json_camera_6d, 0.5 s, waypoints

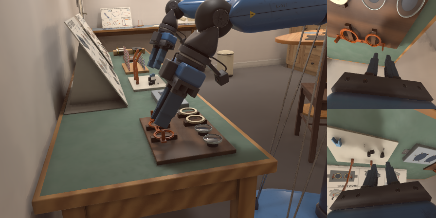R -35 -166 1086, -36 93 1, 62 25 -75, 26. L -5 19 598, -46 87 19, 23 32 -92, 22. Base. Camera 302, -4 -94 -35
{"right": {"position": [-0.035, -0.166, 1.086], "rotation": [0.700, 0.258, 0.665, 0.618, 0.247, -0.746], "gripper": 0.026}, "left": {"position": [-0.005, 0.019, 0.598], "rotation": [0.857, 0.382, 0.345, 0.226, 0.323, -0.919], "gripper": 0.022}, "base": [0.000, 0.000, 0.000]}

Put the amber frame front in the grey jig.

{"right": {"position": [-0.036, -0.166, 1.086], "rotation": [0.701, 0.258, 0.665, 0.618, 0.247, -0.747], "gripper": 0.026}, "left": {"position": [-0.003, 0.046, 0.608], "rotation": [0.857, 0.381, 0.346, 0.227, 0.323, -0.919], "gripper": 0.000}, "base": [0.000, 0.000, 0.000]}
